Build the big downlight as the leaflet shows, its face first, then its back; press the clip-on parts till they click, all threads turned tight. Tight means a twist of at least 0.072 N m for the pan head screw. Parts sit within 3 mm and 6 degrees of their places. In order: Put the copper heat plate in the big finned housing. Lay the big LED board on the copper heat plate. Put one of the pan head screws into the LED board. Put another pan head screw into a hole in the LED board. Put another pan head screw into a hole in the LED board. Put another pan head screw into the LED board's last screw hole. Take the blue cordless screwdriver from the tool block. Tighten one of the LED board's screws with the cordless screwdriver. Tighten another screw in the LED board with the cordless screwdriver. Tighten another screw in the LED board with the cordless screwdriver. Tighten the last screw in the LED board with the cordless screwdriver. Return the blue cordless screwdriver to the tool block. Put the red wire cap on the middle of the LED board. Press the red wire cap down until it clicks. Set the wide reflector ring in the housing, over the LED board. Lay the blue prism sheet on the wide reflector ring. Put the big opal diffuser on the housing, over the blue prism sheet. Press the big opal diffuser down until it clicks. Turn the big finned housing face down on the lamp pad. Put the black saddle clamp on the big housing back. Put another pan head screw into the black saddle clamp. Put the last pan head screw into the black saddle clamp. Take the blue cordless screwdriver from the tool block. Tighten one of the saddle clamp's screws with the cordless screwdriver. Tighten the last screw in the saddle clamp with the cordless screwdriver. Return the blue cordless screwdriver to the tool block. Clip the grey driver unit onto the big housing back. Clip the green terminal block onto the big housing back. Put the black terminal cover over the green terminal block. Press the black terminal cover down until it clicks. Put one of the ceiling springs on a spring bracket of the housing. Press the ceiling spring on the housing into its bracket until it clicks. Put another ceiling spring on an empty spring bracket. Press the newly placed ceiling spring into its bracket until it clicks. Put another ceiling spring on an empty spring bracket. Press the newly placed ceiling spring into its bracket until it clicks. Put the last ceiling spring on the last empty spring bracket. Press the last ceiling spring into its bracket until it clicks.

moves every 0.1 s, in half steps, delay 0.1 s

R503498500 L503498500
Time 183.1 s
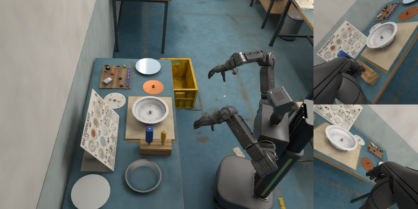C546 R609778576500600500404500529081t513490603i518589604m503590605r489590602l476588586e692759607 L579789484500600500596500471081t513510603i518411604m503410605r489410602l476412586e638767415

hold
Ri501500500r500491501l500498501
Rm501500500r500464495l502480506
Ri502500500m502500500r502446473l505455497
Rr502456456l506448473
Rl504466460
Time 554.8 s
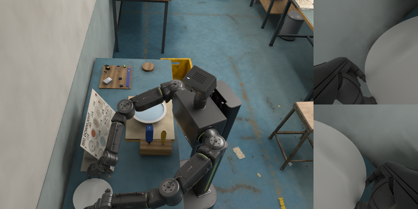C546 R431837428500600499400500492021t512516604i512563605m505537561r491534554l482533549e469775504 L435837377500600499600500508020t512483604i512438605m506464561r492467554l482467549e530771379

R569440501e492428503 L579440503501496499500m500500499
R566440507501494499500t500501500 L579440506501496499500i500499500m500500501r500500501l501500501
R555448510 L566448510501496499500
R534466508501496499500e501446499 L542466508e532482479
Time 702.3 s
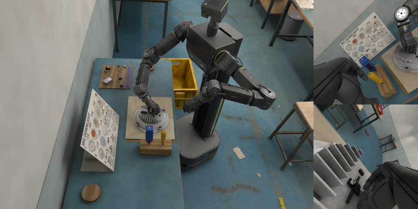C546 R509831540497593463597495478000t515529591i516546591m505536559r491534553l482533548e502779630 L556767495500600500599500511025t513487605i513435605m505464563r492466555l482467550e652739497

R501502504493500501500
R503502503494500500500
R503500503496500501500
hold
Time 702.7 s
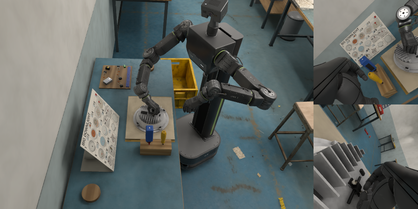C546 R509832540496591459597495478000t515529591i516546591m505536559r491534553l482533548e502780631 L556767495500600500599500511025t513487605i513435605m505464563r492466555l482467550e652739497

R500498503
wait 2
R501498501500504500500
R501500501500506500500
R501500501500508500500
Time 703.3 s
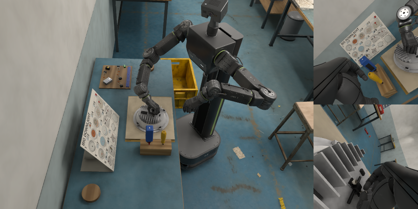C546 R509832540495591459597495477000t515529591i516546591m505536559r491534553l482533548e502781632 L556767495500600500599500511025t513487605i513435605m505464563r492466555l482467550e652739497

R500500503500508500500
R500500503
R500502503500504500500
hold
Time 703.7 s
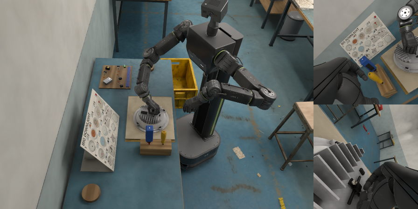C546 R509832540494591459596495474000t515529591i516546591m505536559r491534553l482533548e502781633 L556767495500600500599500511025t513487605i513435605m505464563r492466555l482467550e652739497

hold
R501502504
hold
hold
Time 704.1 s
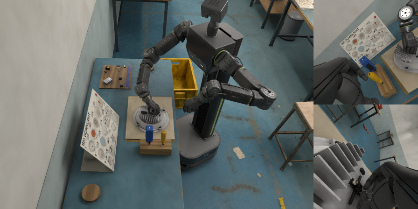C546 R509833540493591460596495473000t515529591i516546591m505536559r491534553l482533548e502781633 L556767495500600500599500511025t513487605i513435605m505464563r492466555l482467550e652739497

hold
R501500501
hold
R501500501
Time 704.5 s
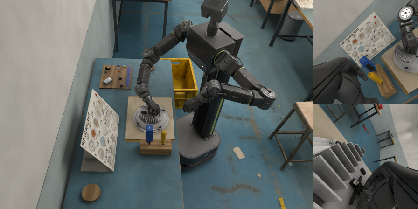C546 R509833540493591460596495473000t515529591i516546591m505536559r491534553l482533548e502781633 L556767495500600500599500511025t513487605i513435605m505464563r492466555l482467550e652739497

R501500501
hold
R500500503
hold
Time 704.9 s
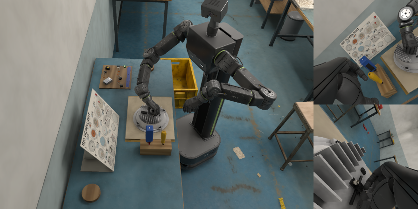C546 R509833539493591460596495473000t515529591i516546591m505536559r491534553l482533548e502781632 L556767495500600500599500511025t513487605i513435605m505464563r492466555l482467550e652739497

hold
hold
hold
R503500503
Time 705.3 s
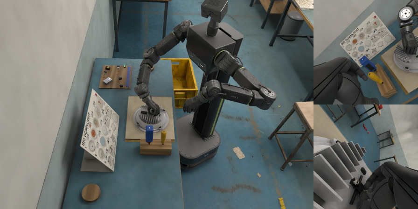C546 R508833540493591460596495473000t515529591i516546591m505536559r491534553l482533548e502781633 L556767495500600500599500511025t513487605i513435605m505464563r492466555l482467550e652739497

hold
hold
Ri500499500
hold
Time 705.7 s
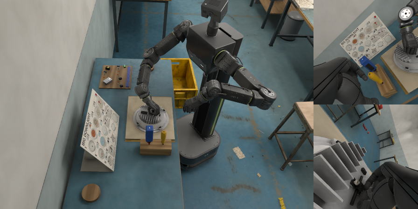C546 R509833540493591460596495473000t515530590i516545591m505536559r491534553l482533548e502781633 L556767495500600500599500511025t513487605i513435605m505464563r492466555l482467550e652739497

R500498503i500499500
Rt500501500
Ri500499500
hold
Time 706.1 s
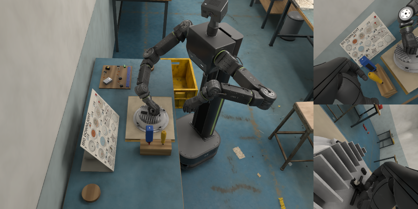C546 R509833540493591460596495473000t515530590i516544591m505536559r491534553l482533548e502781633 L556767495500600500599500511025t513487605i513435605m505464563r492466555l482467550e652739497

Rt500501500
Ri500499500
R501496501
R501492501t500501500
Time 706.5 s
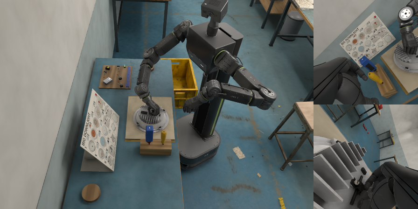C546 R509833540493591460596495473000t514531590i516544591m505536559r491534553l482533548e502781633 L556767495500600500599500511025t513487605i513435605m505464563r492466555l482467550e652739497

R501490501i500499500
R500488503501500499500i500501500
R500486503506500497500t500497500i499505500m500500502r500500501l500500501
R500484503513500496500t500495500i499508500r500500502
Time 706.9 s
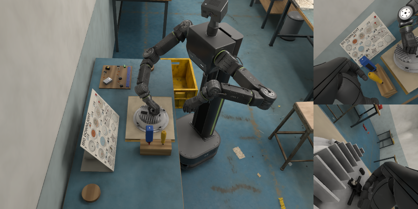C546 R509832539494591460596495473000t514532590i516544591m505536559r491534553l482533548e502781632 L556767495500600500599500511025t513487605i513435605m505464563r492466555l482467550e652739497

R501484501518498496500t500495500i499508500
R501484501520498494500m500500502l500500501
R501482501523498494500r500500501
R501482501521500493500l501500501
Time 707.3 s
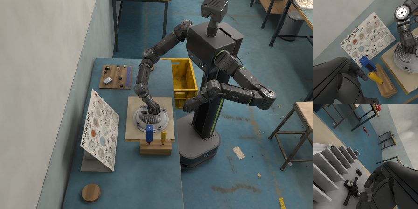C546 R509830540497595469596495473005t514527590i515552591m505536561r492534555l482533549e502777628 L556767495500600500599500511025t513487605i513435605m505464563r492466555l482467550e652739497

R501486501520500494500e501472465
R500490503516500496500e499472470
R500492503511498497500e497474477
hold
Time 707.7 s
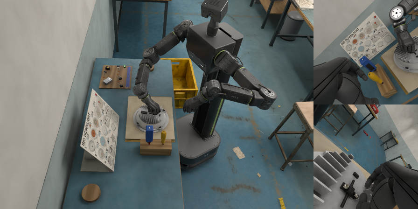C546 R509828540500598480596494473006t514526590i515553591m505536562r492534556l482533550e501773623 L556767495500600500599500511025t513487605i513435605m505464563r492466555l482467550e652739497

R500496503503500500500
hold
hold
hold
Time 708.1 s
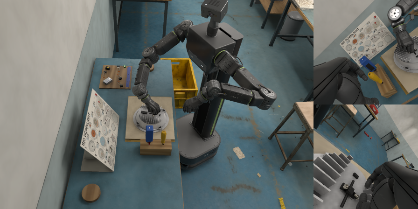C546 R509827540500598482596495473006t514526590i515553591m505536562r492534556l482533550e501772622 L556767495500600500599500511025t513487605i513435605m505464563r492466555l482467550e652739497

R501504501501500499500t500503500i500497500
R501510499506500497500t500502500i500499500m500500499r500500499e510494479
R501516499507498496500i500499500m500501500r501500500e513490470
R500516497510498496500i500499500r500500499e517488466
R499518499510500496500m500500499r500500499l500500499e517490466
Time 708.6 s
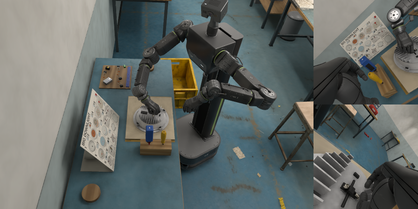C546 R509829540502599485596494473003t514528590i515551591m505536562r492534555l482533550e503771619 L556767495500600500599500511025t513487605i513435605m505464563r492466555l482467550e652739497

R499516499508500497500t500499500m500500501r499500500l500500501e517492469
Rt500501500i500499500m500500499r500500499l500500499e511494477
Rm500500501r500500501l500500501
Ri500499499m500500499r500500499l500500499
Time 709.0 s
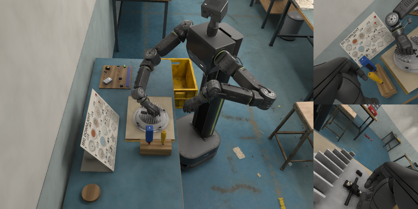C546 R509832539504599490596493473003t514528590i515550591m505537561r492534555l482533550e504770615 L556767495500600500599500511025t513487605i513435605m505464563r492466555l482467550e652739497

R501498504500500500500i500498499l500500499
Ri500500501m500500501r500500501l500500501
Ri500500501r500500501l500500501
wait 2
R500502503
R500504503
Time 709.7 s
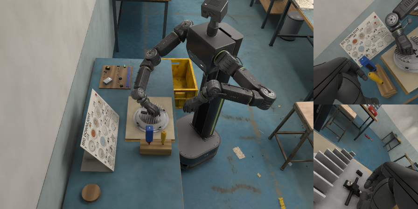C546 R509832539504599490596493473001t515529590i515550592m505536562r492534555l482533550e504770615 L556767495500600500599500511025t513487605i513435605m505464563r492466555l482467550e652739497

R501506501
R500506503
R501506504
R501504504
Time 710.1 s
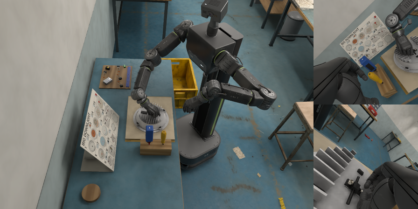C546 R508833539504599490596493473001t515529590i515550592m505536562r492534555l482533550e505771614 L556767495500600500599500511025t513487605i513435605m505464563r492466555l482467550e652739497

hold
R500502503
R501502501
R501504501
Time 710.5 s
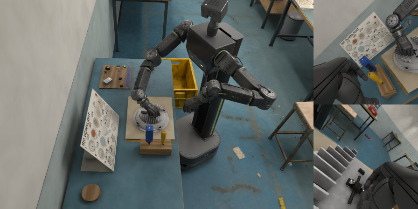C546 R508834539504599490596493473001t515529590i515550592m505536562r492534555l482533550e506771614 L556767495500600500599500511025t513487605i513435605m505464563r492466555l482467550e652739497

hold
R501502504
R501498504
Rt500499501
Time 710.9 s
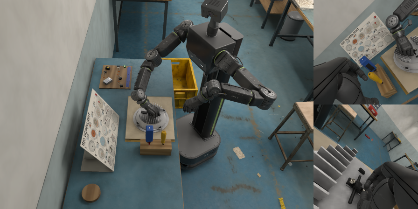C546 R509834539504599490596493473001t514530590i515550592m505536562r492534555l482533550e506771614 L556767495500600500599500511025t513487605i513435605m505464563r492466555l482467550e652739497

hold
hold
hold
hold
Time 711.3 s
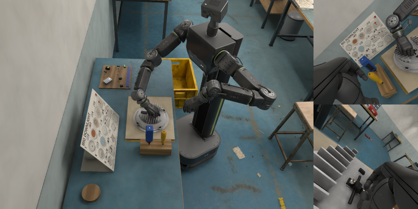C546 R509834539504599490596493473001t514529590i515550592m505536562r492534555l482533550e506771614 L556767495500600500599500511025t513487605i513435605m505464563r492466555l482467550e652739497

hold
Rt500502501i500497500
Rt500504501i500495500
Rt500504500i500495500
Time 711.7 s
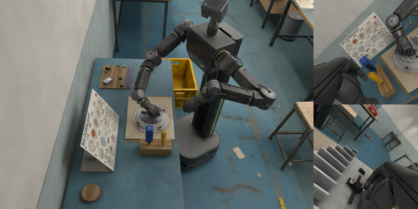C546 R508834539504599490596493473000t514531591i515548592m505536562r492534555l482533550e506771614 L556767495500600500599500511025t513487605i513435605m505464563r492466555l482467550e652739497

Rt500504500i501495499
Rt500504500i500500499
Rt500500499i500498499
Rt501502498i501495498m500500498r500500499l500500499
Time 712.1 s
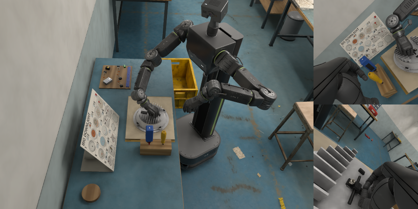C546 R509834539504599490596493473000t514534591i515547592m506536562r492534555l482533550e506771614 L556767495500600500599500511025t513487605i513435605m505464563r492466555l482467550e652739497

Rt501502498i501494497m500500497r500500497l501500498
hold
Rm500500497l501500498
Rm500500497r500500498l500500498
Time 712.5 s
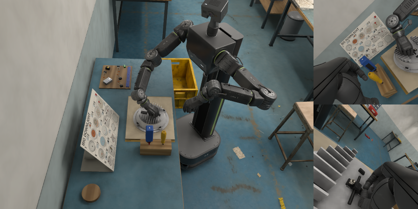C546 R509834539504599490596493473000t515533590i516545592m506536559r492534553l482533548e506771614 L556767495500600500599500511025t513487605i513435605m505464563r492466555l482467550e652739497

Rr500500498
Rm500500497r500500498l500500498
hold
Rm500500498r500501498l500501498
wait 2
R500494503
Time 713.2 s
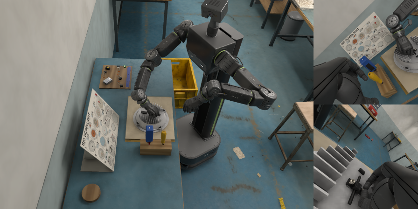C546 R509834539504599490596493473000t515533590i516545592m506537555r492534549l482534545e506771614 L556767495500600500599500511025t513487605i513435605m505464563r492466555l482467550e652739497

R500490503m500501499r500501499l500501499
R500486503
R501484504
R503484503
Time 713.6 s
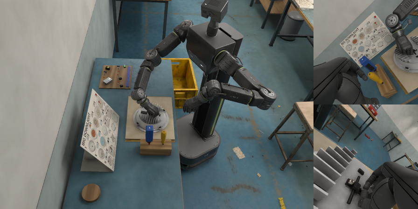C546 R508833539504599490596493473000t515533590i516545592m506537554r492535548l482535544e505770615 L556767495500600500599500511025t513487605i513435605m505464563r492466555l482467550e652739497

R503486503
R503490503
hold
R500496503
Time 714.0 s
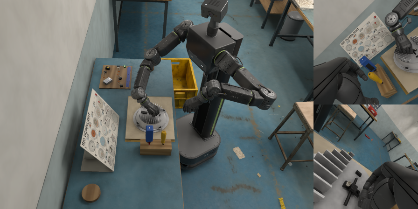C546 R509831539504599490596493473000t515533590i516545592m506538554r492535548l482535544e504770615 L556767495500600500599500511025t513487605i513435605m505464563r492466555l482467550e652739497

hold
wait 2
R500488506500516500500e483492520
R497476508500532500500
R487462521497542500500
